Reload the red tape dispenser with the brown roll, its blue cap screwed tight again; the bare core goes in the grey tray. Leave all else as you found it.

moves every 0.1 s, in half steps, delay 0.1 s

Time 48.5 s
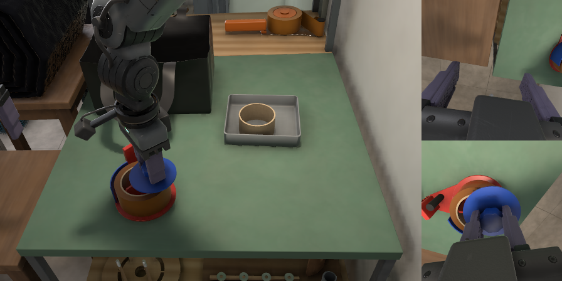C543 R462632373500600500561500420032e509512344 L394609378500600500600500496094e338582313

R475512517500472500500e431456564
R492520509500486500500e457480536
R500518500e480498516 Le500502500
R500506497
hold
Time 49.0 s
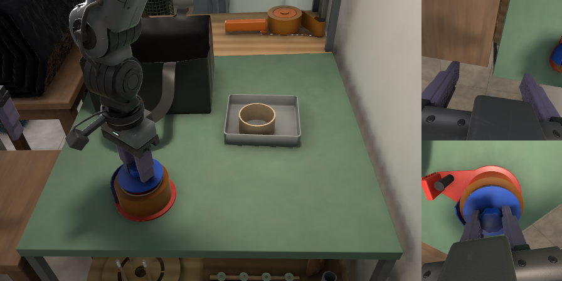C543 R456636377500600500578500437032e495505357 L394609378500600500600500496094e338583313

hold
hold
hold
hold
R500502503
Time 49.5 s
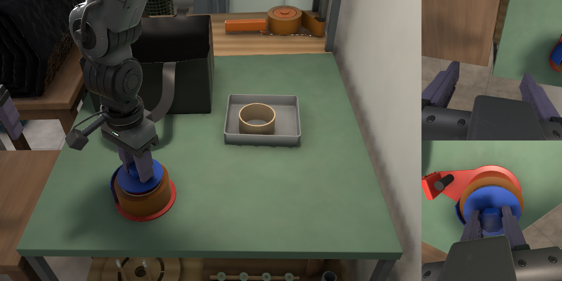C543 R456636377500600500578500437032e494505357 L394609378500600500600500496094e338582313

R500506503
R500508500
R500510497
R500512497
hold
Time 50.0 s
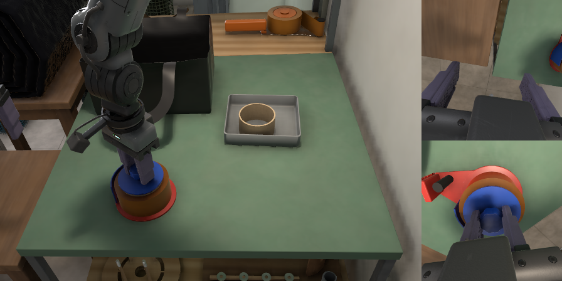C543 R456638377500600500578500437032e494506358 L394609378500600500600500496094e338582313

hold
hold
R499508498500518500500e513516490
R499510498500540500500e529536475
R498512497500568500500e539554462
R499512498500594500500e533556461
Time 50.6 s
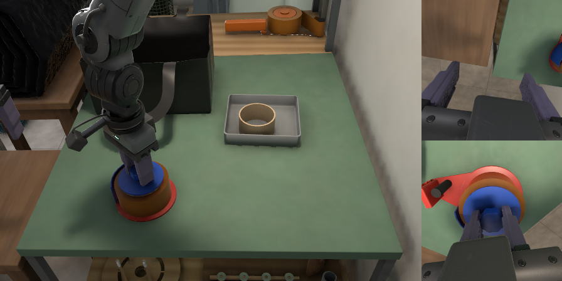C543 R456638377500600500568500426032e497509355 L395609378500600500600500496094e338582313

R499510498500606500500
R499510498500608500500
R499510498500608500500
R499510498500608500500
R499510498500608500500
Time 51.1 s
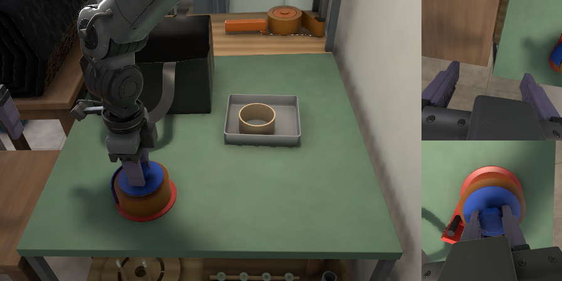C543 R456638377500600500478500403032e503519347 L395609378500600500600500496094e338582313

R499510498500608500500
R499510498500608500500e506518488
R499510498500608500500
R499510498500608500500
R500510497501608502500
